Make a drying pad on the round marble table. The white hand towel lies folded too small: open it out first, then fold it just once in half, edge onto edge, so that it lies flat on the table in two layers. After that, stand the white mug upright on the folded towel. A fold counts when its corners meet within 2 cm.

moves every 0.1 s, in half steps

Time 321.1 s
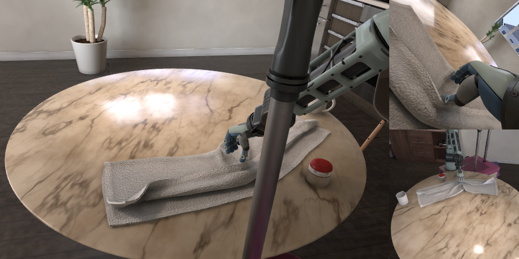C530 R535633448500600501442499582038t512514604i518565605m503565605r490565602l477567592e603516371

R510488557
R515496558500496500500
R516504556500494500500
R517510557500494500500
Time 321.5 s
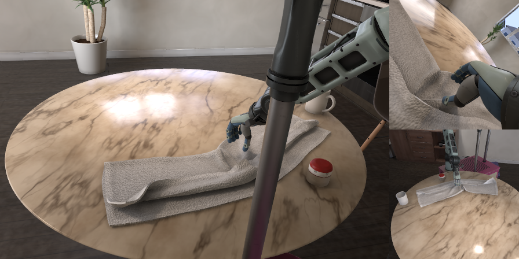C530 R538632463500600501439500579043t512512604i518567605m503567605r490567602l477569592e610519383

R519516556500494500500
R519518551502494501500
R517520547502494501500
R512520534500496500500
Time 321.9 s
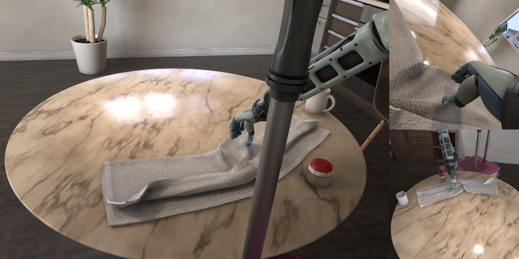C530 R542636473500600501436499577043t512512604i518567605m503567605r490567602l477569592e615524396

R509520519500498500500
R504522508
R500522503
R500522500
